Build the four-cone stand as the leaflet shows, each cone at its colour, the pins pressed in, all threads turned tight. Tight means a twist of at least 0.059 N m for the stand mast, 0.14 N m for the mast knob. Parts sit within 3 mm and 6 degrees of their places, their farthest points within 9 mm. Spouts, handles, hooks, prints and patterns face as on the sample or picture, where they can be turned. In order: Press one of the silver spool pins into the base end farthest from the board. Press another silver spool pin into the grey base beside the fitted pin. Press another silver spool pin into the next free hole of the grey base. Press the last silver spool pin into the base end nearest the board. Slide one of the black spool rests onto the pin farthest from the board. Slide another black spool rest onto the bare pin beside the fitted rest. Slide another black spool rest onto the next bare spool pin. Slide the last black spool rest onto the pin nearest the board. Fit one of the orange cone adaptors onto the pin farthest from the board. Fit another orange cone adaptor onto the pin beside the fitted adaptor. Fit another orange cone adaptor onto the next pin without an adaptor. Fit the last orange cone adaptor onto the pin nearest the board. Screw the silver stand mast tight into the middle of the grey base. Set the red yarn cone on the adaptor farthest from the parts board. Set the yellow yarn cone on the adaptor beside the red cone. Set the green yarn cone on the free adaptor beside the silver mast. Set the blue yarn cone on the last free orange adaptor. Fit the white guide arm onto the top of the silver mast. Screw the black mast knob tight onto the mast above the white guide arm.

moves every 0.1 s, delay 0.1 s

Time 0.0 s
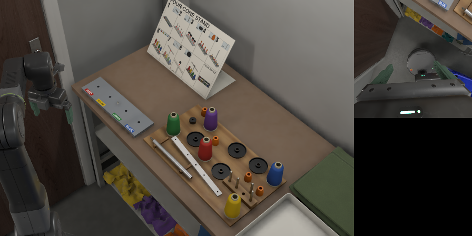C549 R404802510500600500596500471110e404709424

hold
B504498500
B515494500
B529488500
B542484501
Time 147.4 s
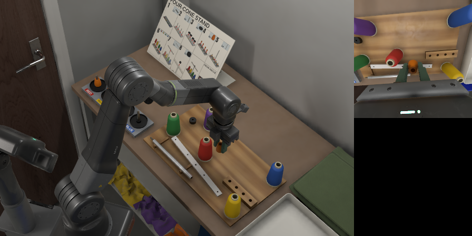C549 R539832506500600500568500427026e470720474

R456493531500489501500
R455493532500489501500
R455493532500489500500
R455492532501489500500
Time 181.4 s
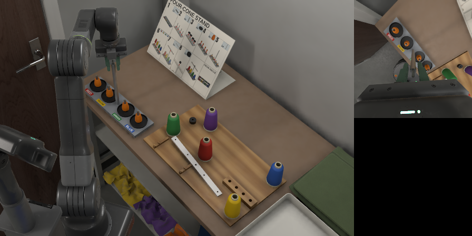C549 R447814581500600500594500534024e431722496

R500499499500445499500
R500499499500444500500
R500500499500444500500
R500500499500444500500
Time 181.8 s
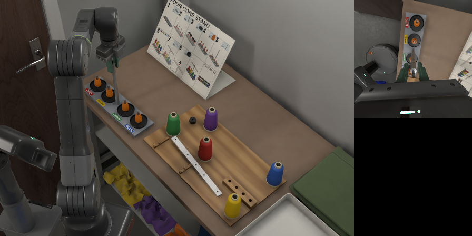C549 R447814581500600500539500592024e431722496

R500499499500444500500
R500499499500444500500
R500499499500444500500
R500500499500444500500
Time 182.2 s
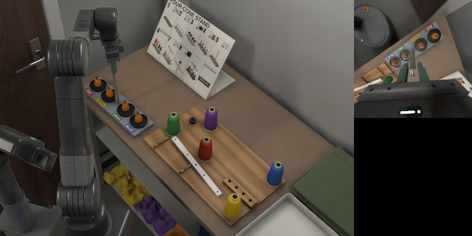C549 R447814581500600499458501591024e431722496

R501500499501445500500
R500499499501449500500
R500499499500457500500
R500499499500474500500
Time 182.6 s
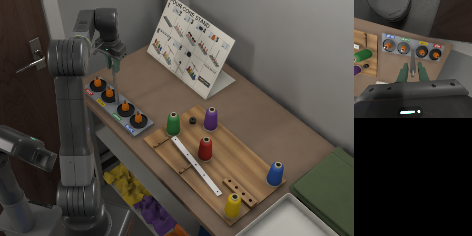C549 R447814581500600500408500538024e431722496

hold
hold
hold
R500500499500500500485
hold
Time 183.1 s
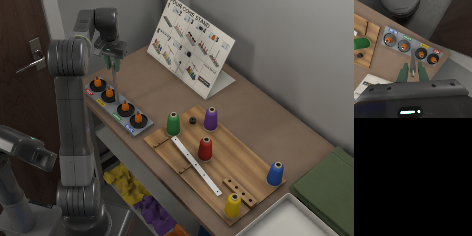C549 R447814581500600500405500530024e431722496

hold
hold
hold
R500499499
R500499499500500500494
R500499499500500500504
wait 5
R500499499500518500500
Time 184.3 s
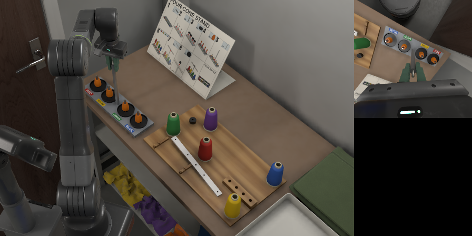C549 R447814581500600500405500530014e431722496

R500499499500537500500
R500499499500548500500
R500499499500553500500
R500499499500555500500
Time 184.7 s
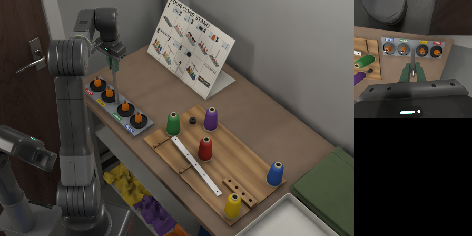C549 R447814581500600500435500576014e431722496

R500499499500556500500
R500499499500556500500
R500499499500556500500
R500499499500556500500
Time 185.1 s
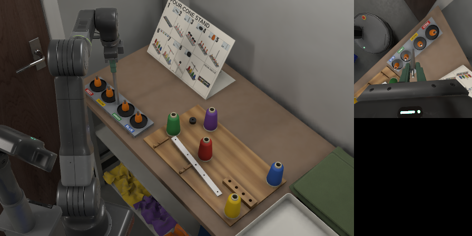C549 R447814581500600500512500599014e431722496

R500498499500556500500
R500498499500556500500
R500498499500556500500
R500498499500556500500
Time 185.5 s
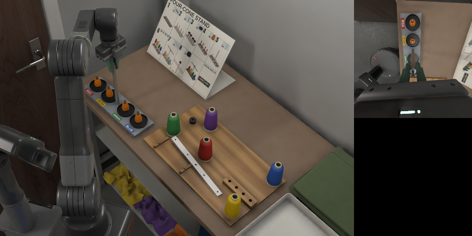C549 R447814581500600500582500558014e431722496

R500498499500556500500
R500498499500556500500
R500498499500556500500
R500498499501556500500
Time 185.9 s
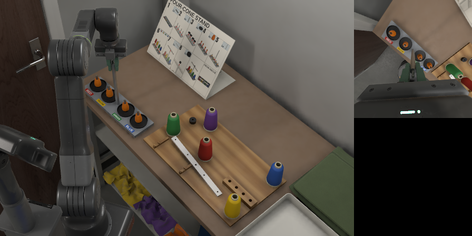C549 R447814581500600500598500478014e431722496

R500498499501556500500
R500498499500556500500
R500498499500556500500
R500498499500555500500
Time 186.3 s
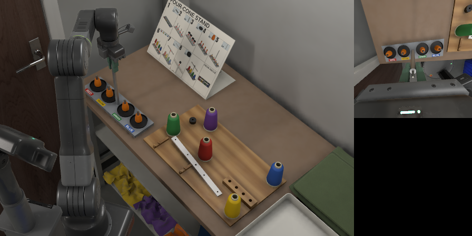C549 R447814581500600500549499413014e431722496

R500498499500555500500
R500498499501556500500
R500498499501556500500
R500498499500556500500
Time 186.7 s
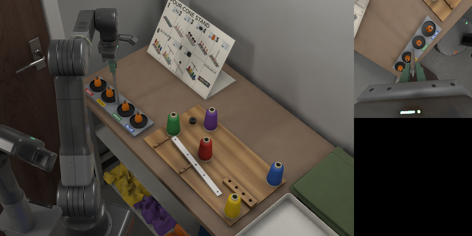C549 R447814581500600500469500405014e431722496

R500498499500555500500
R500498499500551500500
R500498499500544500500
R500498499500526500500
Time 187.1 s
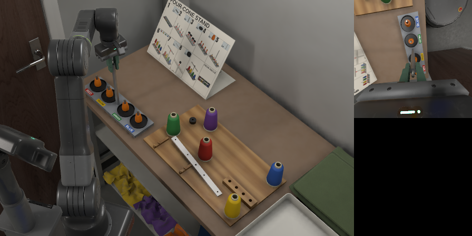C549 R447814581500600499411500454014e431722496

R500498499500509500500
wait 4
R500497499
hold
hold
R500497498500500500510
hold
hold
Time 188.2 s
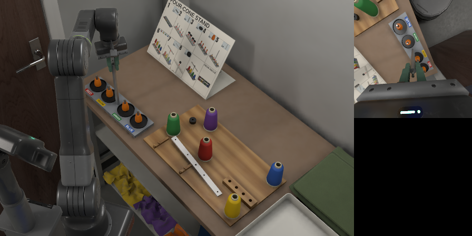C549 R447814581500600500405500468014e431722496

hold
R500498499
hold
R500500499
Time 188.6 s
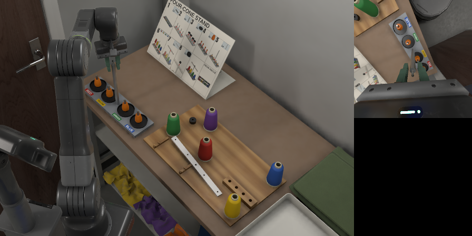C549 R447814581500600500405500468024e431722496

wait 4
R500500499
hold
R500500499
hold
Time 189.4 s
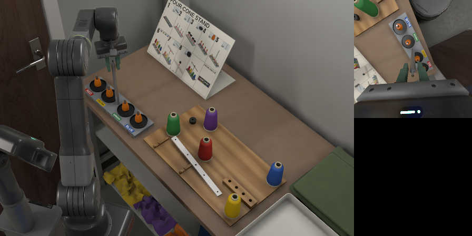C549 R447814581500600499405500468024e431722496

hold
R500500498501482500500
R500499498501463500500
R500499499500452500500
R500499500500447500500
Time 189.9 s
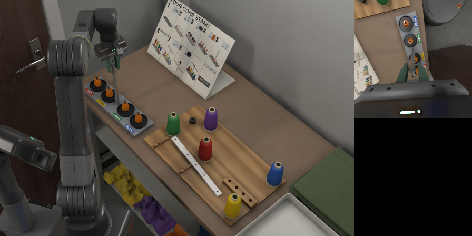C549 R447814581500600500429500430024e431722496

R501500499500445500500
R501499498500444500500
R500499499500444500500
R500499499500444500500
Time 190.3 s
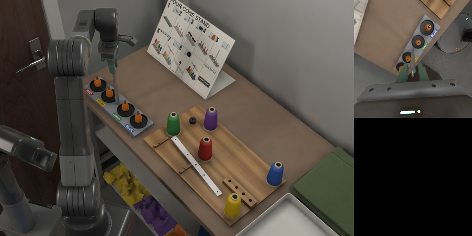C549 R447814581500600500504500400024e431722496

R500499499500444500500
R500499499500444500500
R500499499500444500500
R500500499500444500500
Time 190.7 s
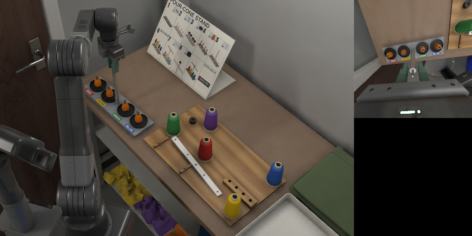C549 R447814581500600500577500436024e431722496

R500500499500444500500
R500499499500444500500
R500499499500444500500
R500499499501445500500
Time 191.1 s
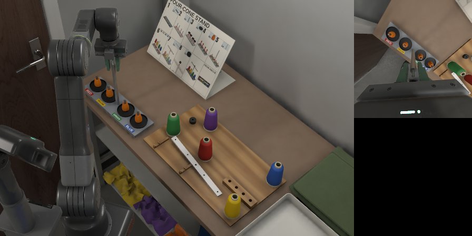C549 R447814581500600500599500513024e431722496

R500499499501445500500
R501499499500444499500
R501500499500444499500
R500500499500444500500
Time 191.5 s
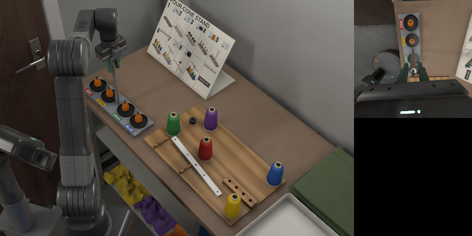C549 R447814581500600500557500582024e431722496

R500499498500444500500
R500499499500444500500
R500499499500444500500
R500499499500444500500
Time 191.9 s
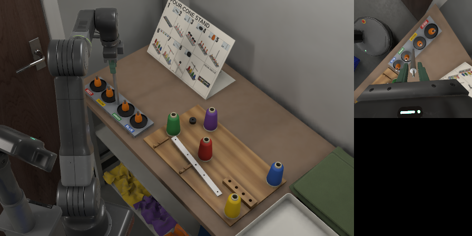C549 R447814581500600500477500597024e431722496

R500499499500444500500
R500499499501445500500
R500499499501449500500
R500499498500457500500
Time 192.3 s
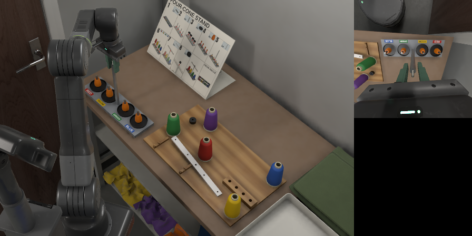C549 R447814581500600500414500551024e431722496

R500500499500474500500
hold
R501499499500499500500
hold
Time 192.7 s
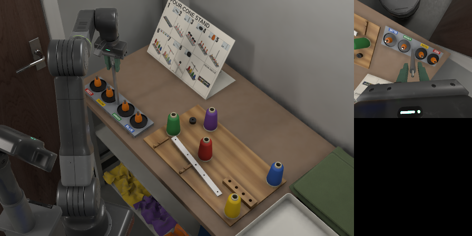C549 R447814581500600500405500530024e431722496

R500499499500500500485
hold
hold
hold
hold
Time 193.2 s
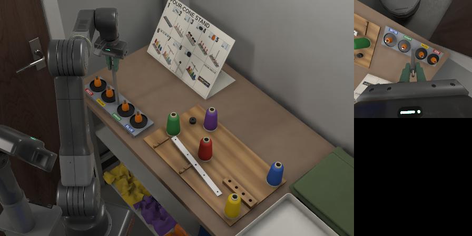C549 R447814581500600500405500530014e431722496

hold
R500499499500500500494
R500499499500500500504
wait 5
R500499499500518500500
R500499499500537500500
R500499499500548500500
R500499499500553500500
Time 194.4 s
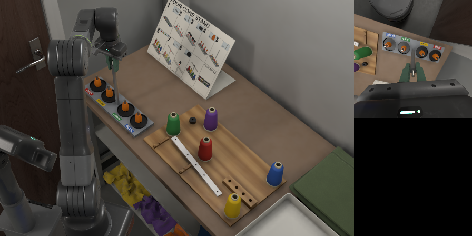C549 R447814581500600500421500562014e431722496

R500499499500556500500
R500499499500556500500
R500499498500556500500
R500499498500556500500
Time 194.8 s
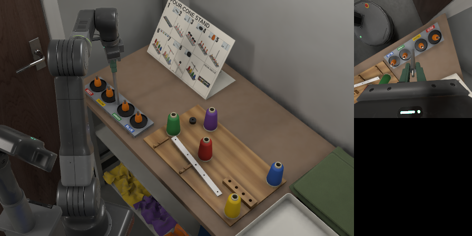C549 R447814581500600500492500600014e431722496

R500499499500556500500
R500499498500556500500
R500499498500556500500
R500498498500556500500
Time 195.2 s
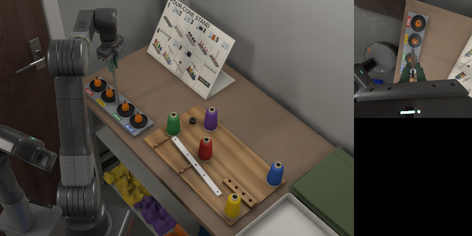C549 R447814581500600500568500573014e431722496

R500498498500556500500
R500498498500556500500
R500498498500555500500
R500498498500555500500
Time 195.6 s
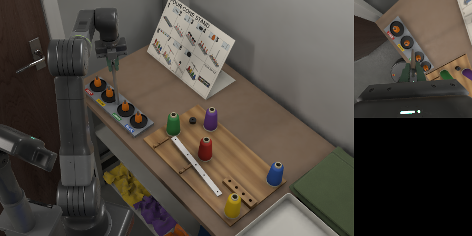C549 R447814581500600500600500499014e431722496

R500498498500556500500
R500498498500556500500
R500498498500556500500
R500498498500556500500
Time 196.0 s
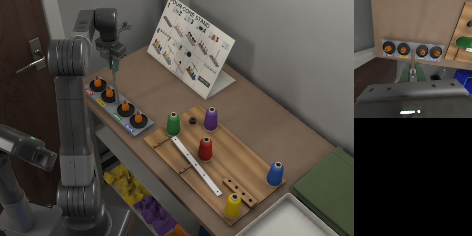C549 R447814581500600500567500426015e431722496

R500498499500557500500
R501498499500557500500
R501498499500556500500
R501498498500556500500
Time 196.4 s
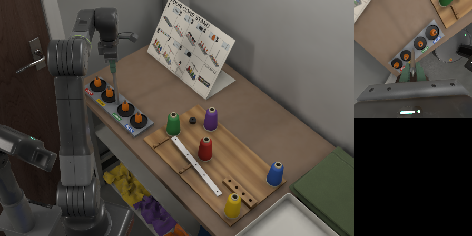C549 R447814581500600500490500401015e431722496

R500498498500556500500
R500498498500556500500
R500498498500551500500
R500499498500544500500
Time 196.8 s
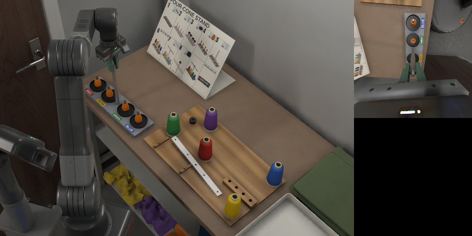C549 R447814581500600500420500440015e431722496

R500499499500527500500
hold
hold
hold
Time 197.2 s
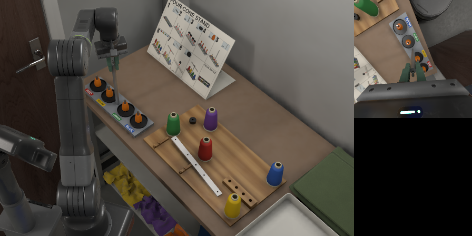C549 R447814581500600500405500468014e431722496

R500499499500500500511
hold
hold
hold
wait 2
